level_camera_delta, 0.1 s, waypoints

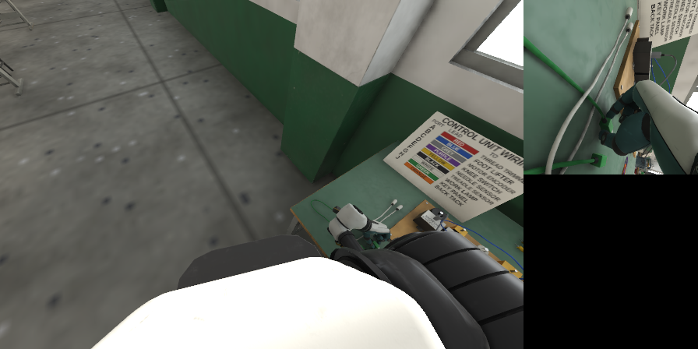R 473 770 151, 31 72 -62, 90 0 44, 10, tips 15 29 124, 15 64 125, 6 44 74, -10 40 66, -22 39 60. Base. Head -12 57. Camera 783, 0 84 54, 100 0 0

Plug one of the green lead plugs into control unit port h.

R500502499500500500490t500508500i501491500m500500500l500500499 B500499500
